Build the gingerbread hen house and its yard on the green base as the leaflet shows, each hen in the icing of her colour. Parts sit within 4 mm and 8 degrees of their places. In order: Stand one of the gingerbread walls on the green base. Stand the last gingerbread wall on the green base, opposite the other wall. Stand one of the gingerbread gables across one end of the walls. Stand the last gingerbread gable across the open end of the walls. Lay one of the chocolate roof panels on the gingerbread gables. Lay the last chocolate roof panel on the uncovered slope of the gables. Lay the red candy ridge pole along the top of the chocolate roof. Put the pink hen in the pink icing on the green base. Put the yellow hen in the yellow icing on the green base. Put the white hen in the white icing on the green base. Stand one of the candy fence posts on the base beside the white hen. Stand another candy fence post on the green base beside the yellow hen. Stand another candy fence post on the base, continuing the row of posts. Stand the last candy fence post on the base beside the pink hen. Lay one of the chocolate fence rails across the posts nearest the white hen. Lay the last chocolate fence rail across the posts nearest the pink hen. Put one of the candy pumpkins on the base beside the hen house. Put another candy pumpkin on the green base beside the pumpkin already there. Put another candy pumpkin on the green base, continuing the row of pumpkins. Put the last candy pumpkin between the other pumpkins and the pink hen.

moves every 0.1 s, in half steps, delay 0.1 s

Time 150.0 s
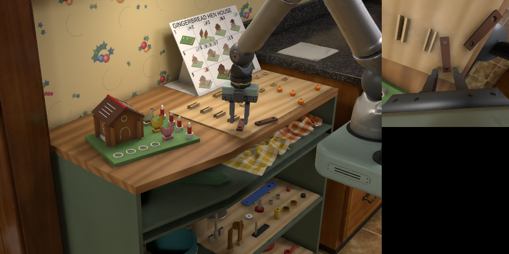C525 R540683635500600500598500478034e587555601

hold
hold
R500490506
R504482514
R509488532
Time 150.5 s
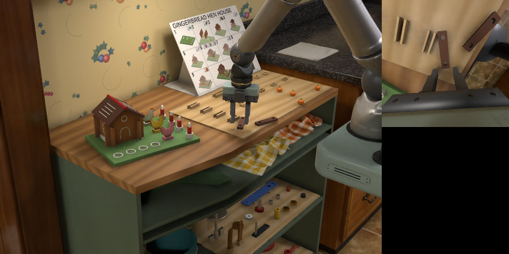C525 R540681637500600500598500478034e588554602

R509500544
R507510534
R506516512
R504512502
hold
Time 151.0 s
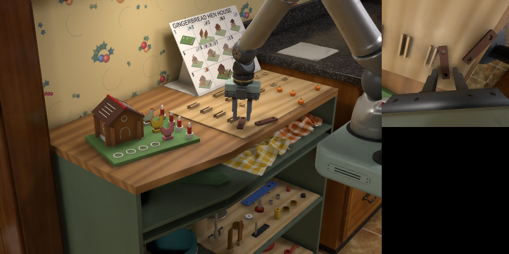C525 R542683643500600500598500478034e587555605

hold
hold
R500508504
R500518508
R498522508
R500520502500498500500
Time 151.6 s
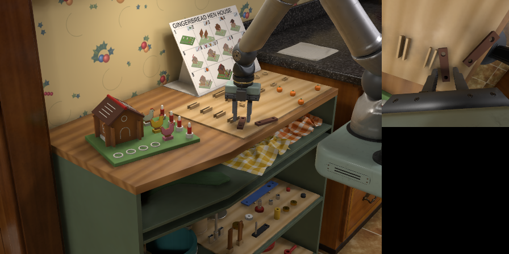C525 R542686645500600500598500478034e584557607

R500512500
R500504500
hold
R500500500500500500478
R500500500
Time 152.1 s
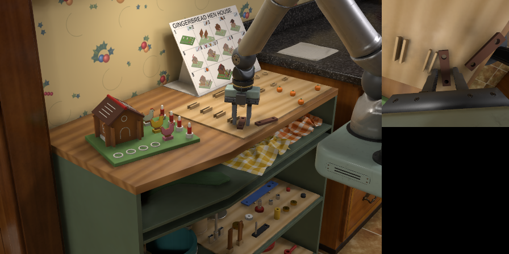C525 R542688645500600500598500479033e583558607

hold
hold
R500498500
R500490500500500500504
R500482500
R500474500
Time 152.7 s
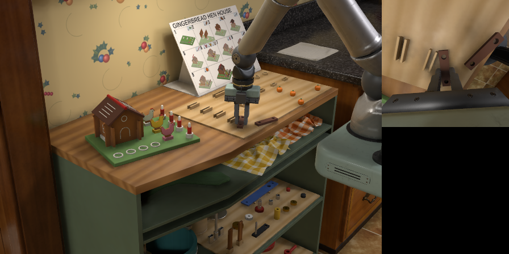C525 R542686645500600500598500479019e585557607

R500472500
R500482500
hold
hold
hold
R490492500
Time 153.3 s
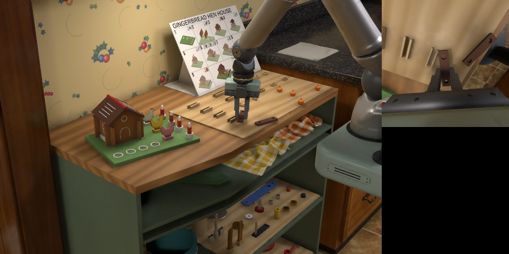C525 R542682645500600500598500479019e587555606

R474482501500496500500
R444478501500484500500
R420476502500472500500
R402476505500462500500
R394478505500454500500
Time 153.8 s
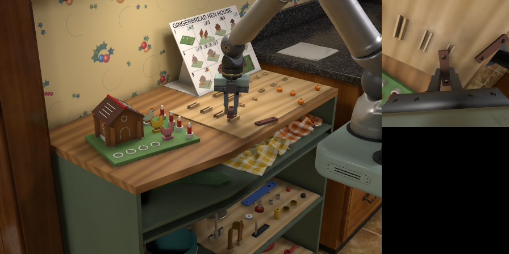C525 R528677645500600500600500495019e582559606

R390480505500452500500
R388482503500454500500
R390484503500454502500e446552513
R392486503500454502500
R406490502500462502500
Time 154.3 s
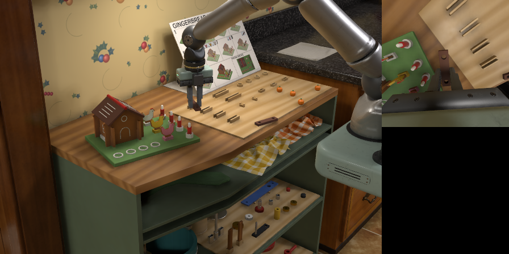C525 R497671646501600500592499539019e567573611

R424498504500474502500
R450504503500486502500
R472508501500494500500
R488506500
R496502500
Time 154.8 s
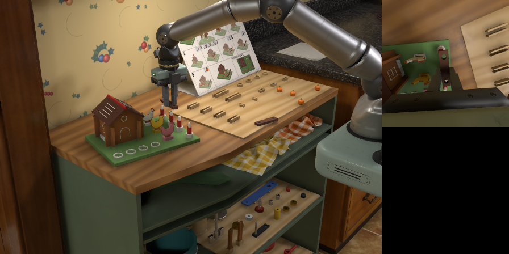C525 R482671647501600500584499555019e560582614

hold
R500500500
hold
R496504500
R492506500
R494508500
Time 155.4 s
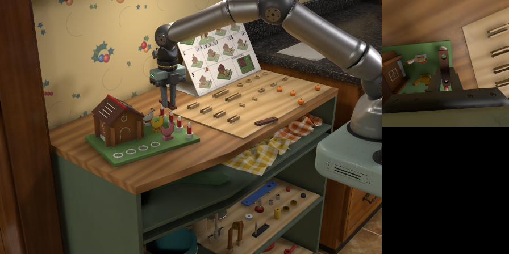C525 R481672647501600500584499555019e559584614

R498508500
R500510500
R500510500
R500506500
hold
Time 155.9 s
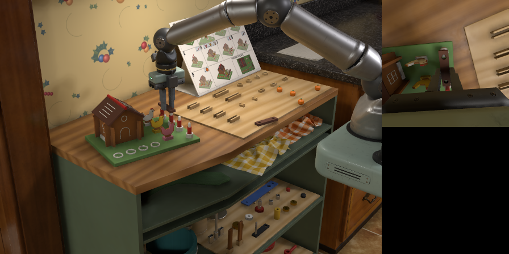C525 R481675647500600500584500555019e559585614

hold
R500504500
R500510500
R500512500
R500510500
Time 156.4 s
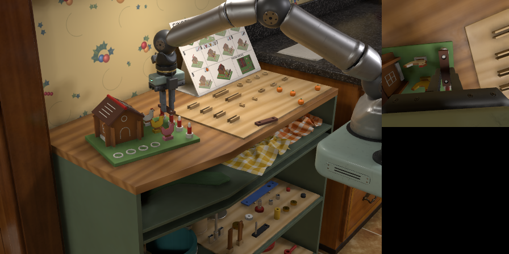C525 R481676647501600500584499555019e558585614

R500506500
R500504500500500502510
hold
hold
hold
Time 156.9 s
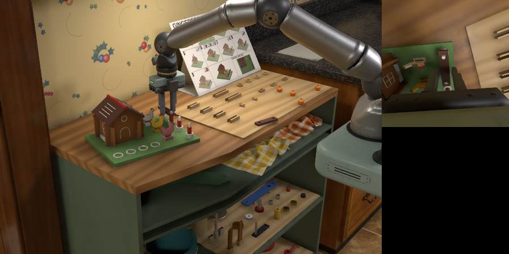C525 R481677647500600500584500555029e558585614

R500498500
R500484500
R506470500500502498500
R536464501500512498500
R570464502502524498500
R594476504502544498500
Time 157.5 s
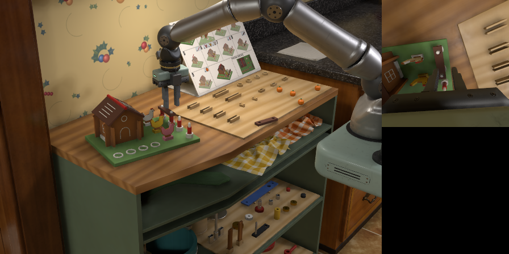C525 R489670647501600501589499546029e564576612

R606496503504560496505
R612508503506568496500
R612512503506570496500
R612516503506570496500
R612518503508570496500e535470465
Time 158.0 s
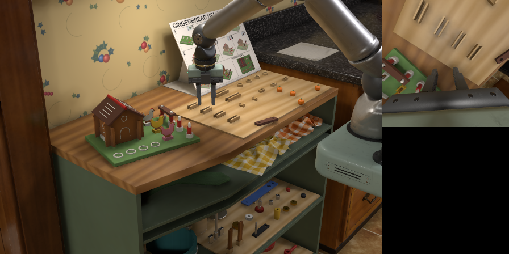C525 R519672648505600504599496485034e578562604

R612518503508570496500e533476465
R610520503508568498500
R612524505510568498500
R608524503510564498500
R594524502508552498500
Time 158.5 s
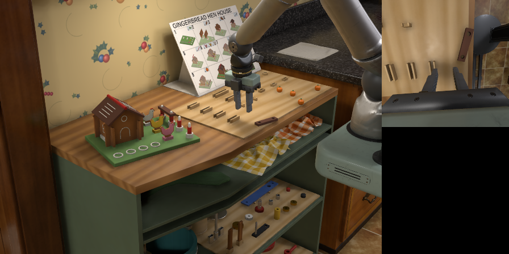C525 R550678649510599507568498427034e587556597

R578522502506536498500
R552520503502518498500
R526516501500506500500
R510510500
R504502500
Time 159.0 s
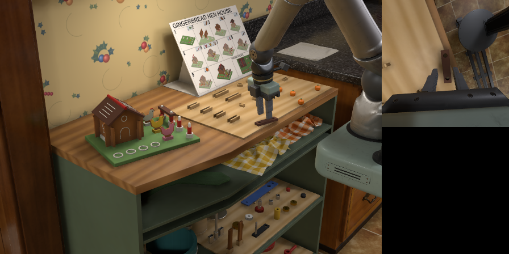C525 R563683649511599507554500416034e588555597

hold
hold
R504510502
R508518502
R506522502
R502522500
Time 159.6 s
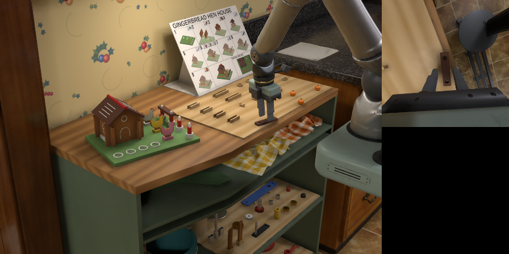C525 R564685650512599507554500416034e586556598

R498514500
hold
hold
R500500500500500500478
hold
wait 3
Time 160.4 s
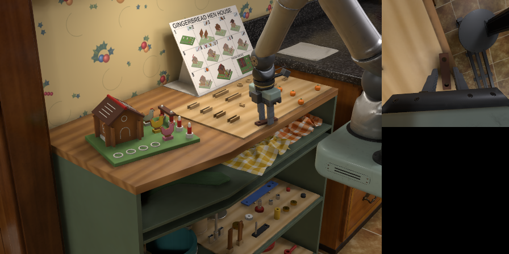C525 R564688650512599507555500416034e585557599

hold
R500498500
R500490500
R500480500
R500474500
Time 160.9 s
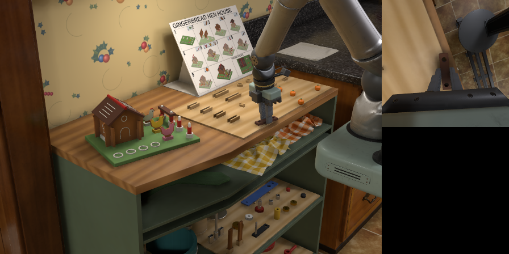C525 R564686650512599507554500416019e586556598

R500472500
R500482500
hold
hold
hold
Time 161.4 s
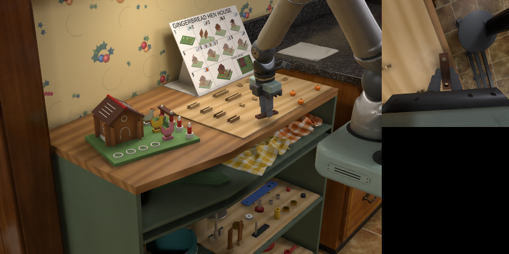C525 R564682650512599507555500416019e589554597

R490494496500498500500
R476486491500494500500
R454480483498478500500
R431480476498460502500
R419482472496448502500
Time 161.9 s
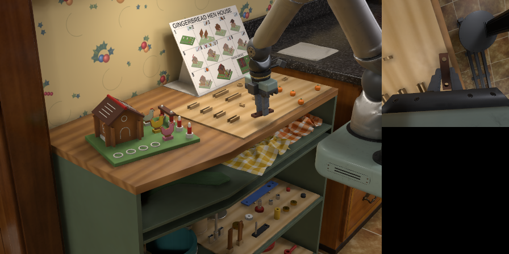C525 R556678647510599508565499424019e590554595

R417482470496440502500
R415484470496436502500
R415486470498436504500
R415488470500436502500
R415486470500436502500
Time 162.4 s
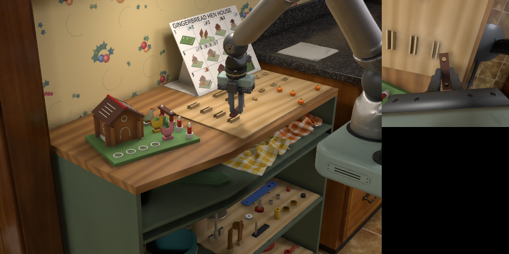C525 R533674639503599510596500473019e587556596

R415488468500436502500
R415490470502438502500
R415490470502438502500
R417492470502438502500e472522499
R425496472504450502500e470524497
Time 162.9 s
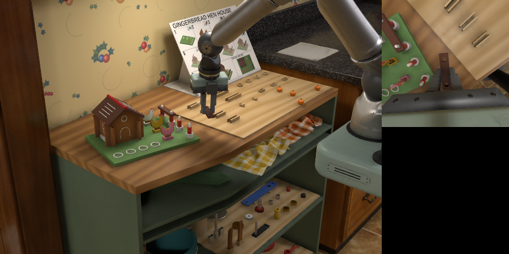C525 R509671630496599511594500533019e579561596

R435500476504464502500e472524499
R456504485502478502500
R476508491
R490506496
hold
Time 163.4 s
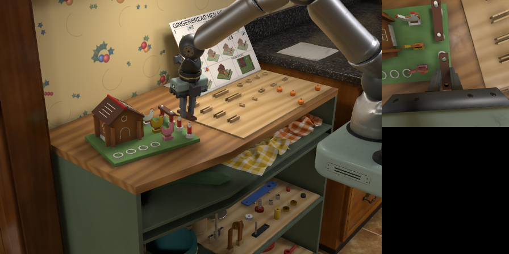C525 R496671625492599512583500555019e574566596

R500500500
hold
hold
R496502500
R492506498
R494508498
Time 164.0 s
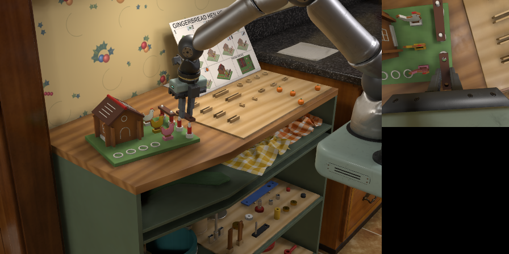C525 R495672625492599512584500555019e573567596

R500508500
R500508500
R500510500
hold
R500502500
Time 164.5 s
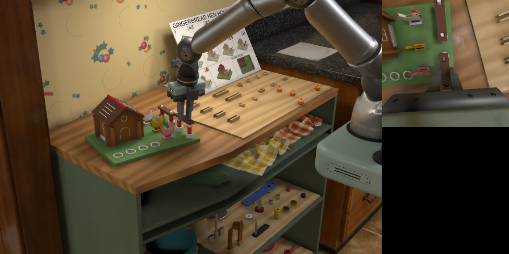C525 R495674625492599512584500555019e572567596

hold
hold
R500504500
R500510500
R500512500
R500510500
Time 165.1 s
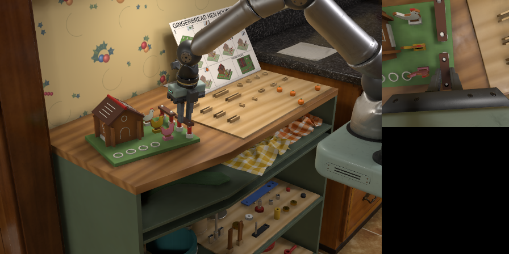C525 R495676625492599512584500555019e572568596

R500506500
R500504500500500500510
hold
hold
hold
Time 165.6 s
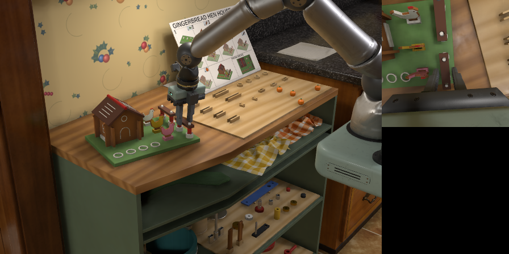C525 R495677625492599512584500555029e571569596

R500498500
R500484500
R504470502500498500500
R526456515500494500500
R553450533500486502500
R577466548498468506500
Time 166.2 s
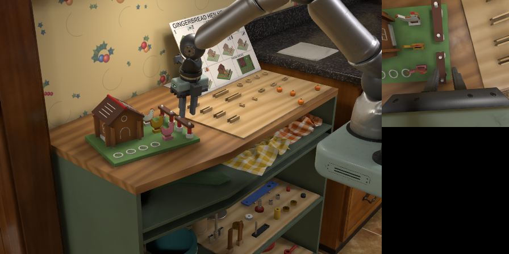C525 R501668629491599511580501560029e579561598

R592490558498450508509
R598504562498442510500
R598508560498440510500
R598510560498442512500
R600510559498446512500
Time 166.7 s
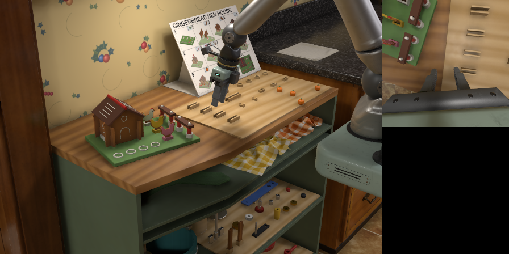C525 R527668645477597501539508592038e600549617

R600508559500452512500
R598508560500458514500
R600508561500464514500
R602508563500470514500
R600510563502478514500e545496531
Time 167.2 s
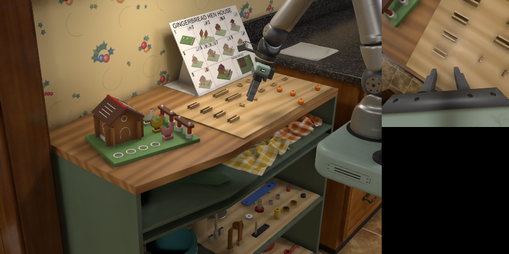C525 R555671662466593490501511599038e618545630

R598510564504484516500e541498527
R598510564506490516500
R600510563506494516500
R598508564508498516500
R596510562508500514500
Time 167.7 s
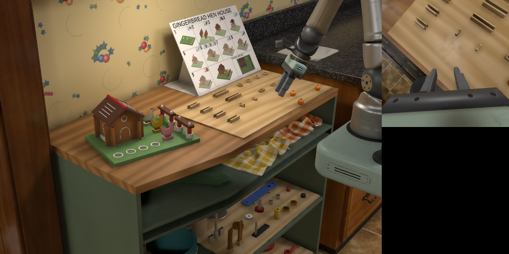C525 R582673679452587492492504600038e630546639

R583514554506500510500
R567518544504502506500
R545520529
R522518515502500500500
R508510506
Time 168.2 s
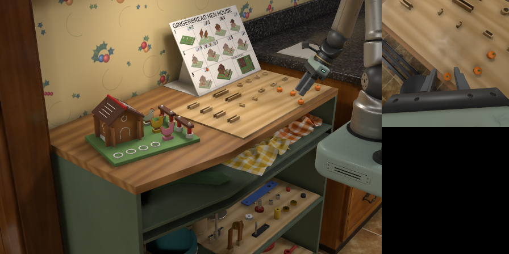C525 R598678690447585496493500600038e636549648

R502504500
hold
hold
R502506500
R504516500
R504526500
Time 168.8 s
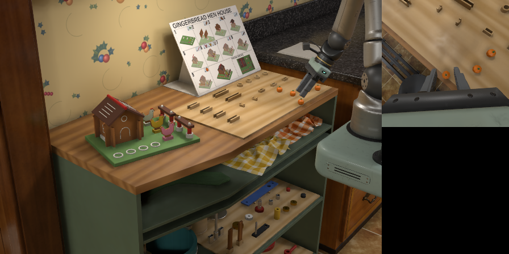C525 R599679690447585496493500600038e636550650

R502530500
R500526500
R500518500
hold
hold
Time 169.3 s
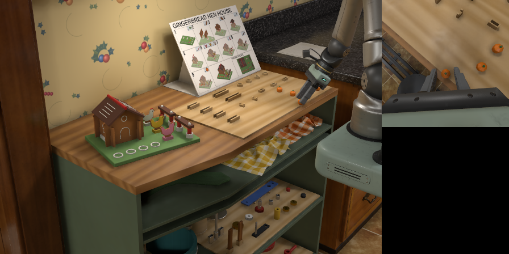C525 R599686690447585496493500600038e637553655

hold
R500500500500500500476
hold
hold
hold
R500494500
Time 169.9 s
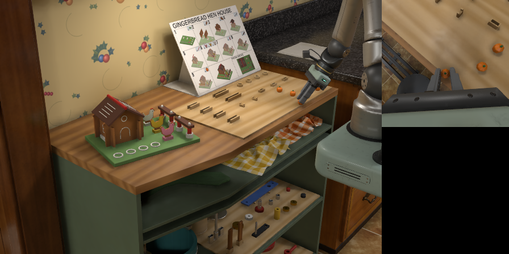C525 R599685690447585496493500600020e637553655

R500486500
R500478500
R500472500
R500476500
R500488500
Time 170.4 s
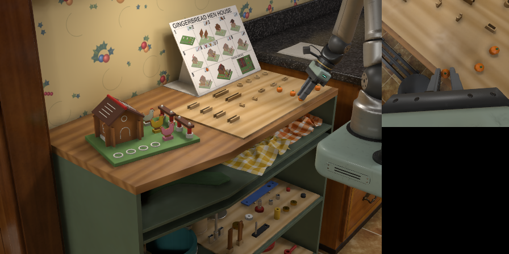C525 R599680690447585496492500600020e637550650

hold
hold
R490494492
R474486483
R447482465500500496500
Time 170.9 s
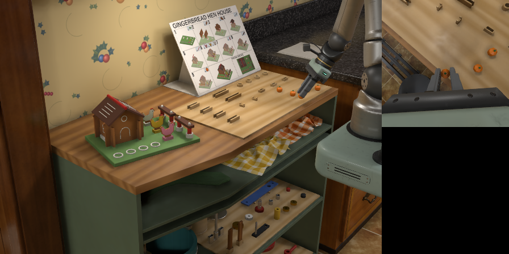C525 R598678688447585496493500600020e636549647

R425482448500502490500
R412484438502504482500
R406486434501504476500
R408488436501504474500
R412490438501506476500
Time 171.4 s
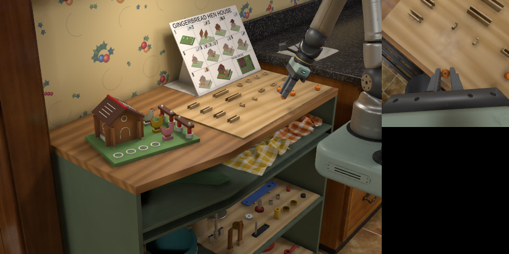C525 R575674673461592498495500600020e624544632

R414490438501508478500
R412490438499506480500
R408490434499506480500
R404490432500508482500
R400488429500508486500
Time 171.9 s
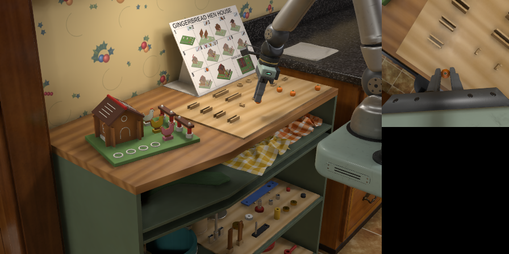C525 R551671656481598500500500600020e609546622

R400488429500506488500
R398488431500506492500
R396488431498506498500e441524468
R396488431498506502500e445524467
R396488429500506506500
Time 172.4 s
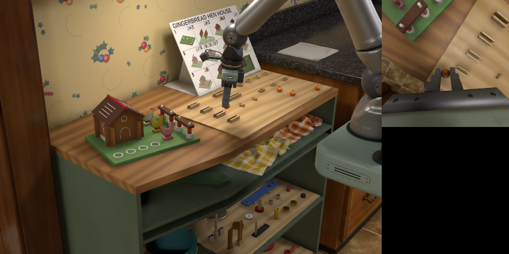C525 R522668636489599501507500600020e593552613

R396488431500506510500
R394488431500506514500
R392488431502506516500
R390486433503506520500
R390486433503506524500
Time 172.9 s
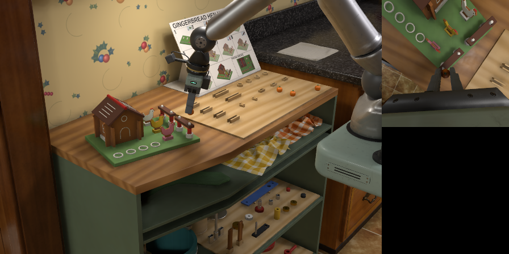C525 R492664617478598503513500599020e580560604

R390488433503506526500
R390494431505506528500
R388502433505506530500
R392516435505504528500
R400538441505504522500
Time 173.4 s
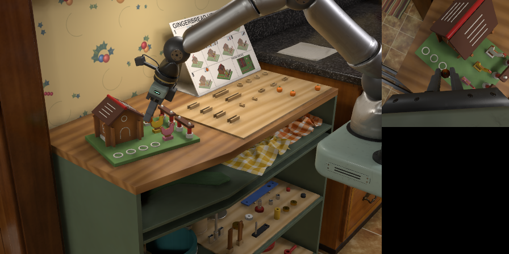C525 R462663598456589508518500598020e568573590

R421556450502502514500
R447570467500500508500
R474562487
R490546498500500502500
R498526502
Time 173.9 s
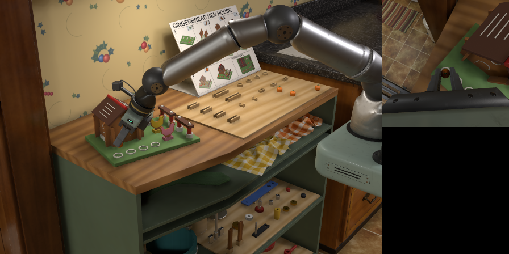C525 R446679587448585510520500598020e558590584

hold
R502502502
hold
hold
R498506502
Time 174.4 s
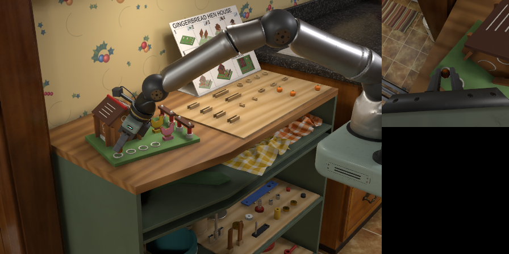C525 R446681588448585510520500598020e558590584

R494512502
R496514500
R500512500
R500510500
R498506500500500500510
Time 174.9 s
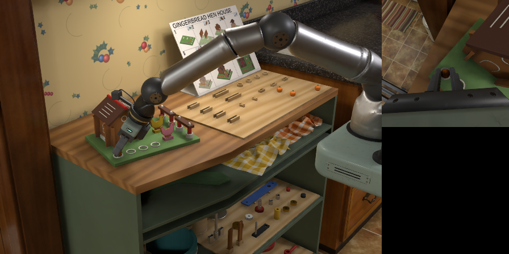C525 R446684588448585510520500598020e556593584

R500502500
hold
hold
R500496500
R500484500
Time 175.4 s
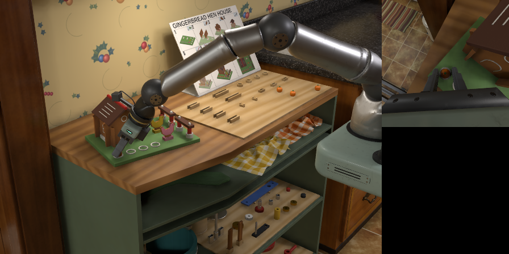C525 R446684588448585510520500598030e556593584

R500466500
R502436502
R506406506
R516390516500502498500
R527392527500500494508
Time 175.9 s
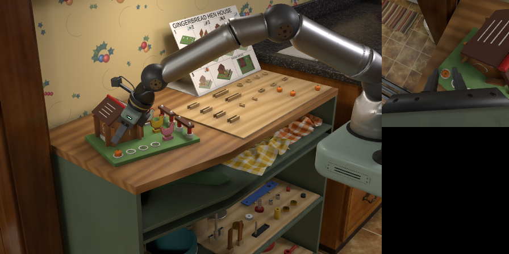C525 R447667589448585510520500598030e562582586

R549416547498500490500
R572446566498500486500e547436537
R586482578495500480500e541446541
R592510582495500474500
R594520586495500472500
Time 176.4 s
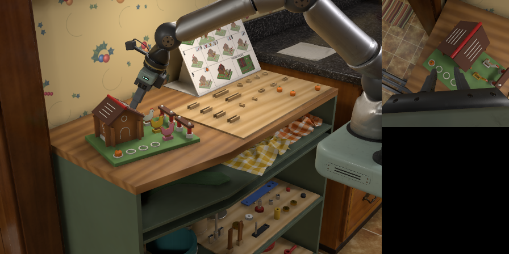C525 R464652605460591508520500598038e574566597

R596522586495500474500
R594522584495500476500
R592520584495500478500
R594520586496500482500
R592520586498500484500
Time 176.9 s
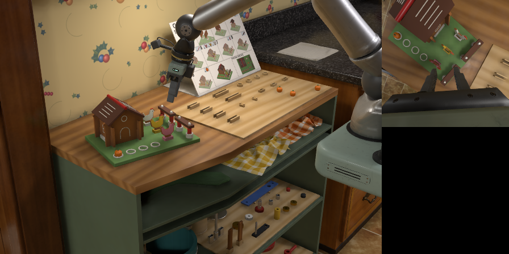C525 R491657629480598504520500598038e582558610

R590518586498500488500
R590518586498500490500
R590516586
R588516586
R588518586500498502500
